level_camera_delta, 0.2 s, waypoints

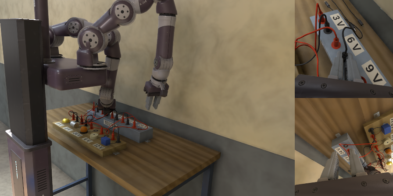R 33 311 1086, -16 93 34, -90 1 -45, 27. L -215 445 1371, -11 70 71, 99 0 15, 11. Base. Camera 1348, 1 25 97, 100 -5 0

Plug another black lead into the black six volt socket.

R500500501501500500500 L501497498497500500510 B500500500
